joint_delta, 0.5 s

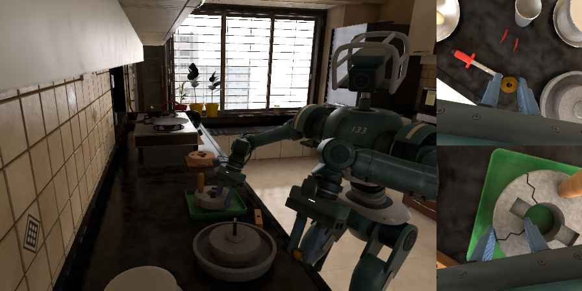R joints 51 50 -54 117 -127 90 42, 476 -215 43, 38 3 -92, 21 -98 5, 46. L joints 92 51 -77 89 -105 89 46, 581 304 185, 38 6 -92, 17 -99 1, 27. Torso joints 346. Base. Camera 967 672 552, -45 -85 -28, -89 46 1

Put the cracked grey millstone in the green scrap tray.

R494498490500482500502491 L500501500502500500500473 B500500500
